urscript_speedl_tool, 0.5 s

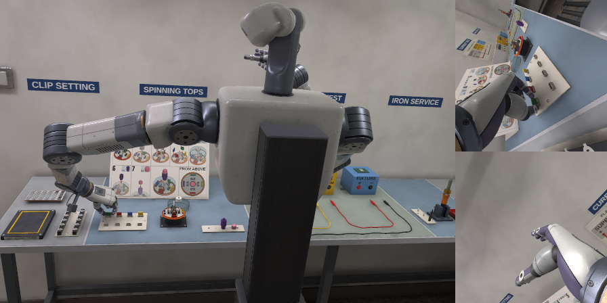R 107 164 1480, -92 -11 39, 40 -8 91, 96, tips 15 -12 123, 21 106 124, 4 106 125, -13 107 122, -28 104 102. L -394 767 1289, -2 89 46, -99 6 -15, 6, tips 15 -32 124, 15 -62 125, 6 -44 73, -10 -40 65, -21 -39 59. Base. Camera 1594, 3 35 94, 100 -8 0

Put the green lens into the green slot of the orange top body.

speedl(in_tool([0.000, 0.000, 0.000, 0.00, 0.00, 0.00]), a=5) # right
rq_move(0) # right
set_thumb([0.000, 0.000, 0.000]) # right
set_index([0.000, 0.000, 0.000]) # right
set_middle([0.000, 0.000, 0.000]) # right
set_ring([0.000, 0.000, 0.000]) # right
set_little([0.000, 0.000, 0.000]) # right
speedl(in_tool([-0.013, -0.006, -0.025, 0.00, 0.00, 0.00]), a=5) # left
rq_move(255) # left
set_thumb([0.000, 0.000, 0.000]) # left
set_index([0.000, 0.000, 0.000]) # left
set_middle([0.000, 0.000, 0.000]) # left
set_ring([0.000, 0.000, 0.000]) # left
set_little([0.000, 0.000, -0.003]) # left
set_base([0.000, 0.000, 0.000])
